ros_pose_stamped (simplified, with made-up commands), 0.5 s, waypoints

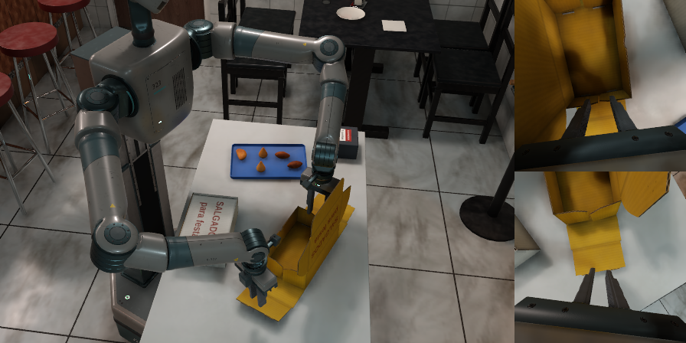R 612 -274 90, 1 9 -100, 94 -33 -2, 26. L 607 120 84, -1 0 -100, -100 2 1, 46. Base. Camera 1052 -1014 1371, -38 63 -67, 85 52 0
right_pose: {position: {x: 0.6118, y: -0.2738, z: 0.0905}, orientation: {x: -0.814, y: -0.578, z: -0.031, w: 0.036}}
right_gripper: {position: 0.0255}
left_pose: {position: {x: 0.6073, y: 0.1204, z: 0.0844}, orientation: {x: 0.699, y: -0.715, z: -0.002, w: 0.002}}
left_gripper: {position: 0.0457}
base: {forward: 0.0000, left: 0.0000, turn_left: 0.000}

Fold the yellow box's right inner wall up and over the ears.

right_pose: {position: {x: 0.6129, y: -0.3022, z: 0.0167}, orientation: {x: -0.707, y: -0.705, z: -0.037, w: 0.038}}
right_gripper: {position: 0.0235}
left_pose: {position: {x: 0.6064, y: 0.1218, z: 0.0727}, orientation: {x: 0.699, y: -0.715, z: -0.002, w: 0.001}}
left_gripper: {position: 0.0467}
base: {forward: 0.0000, left: 0.0001, turn_left: 0.000}
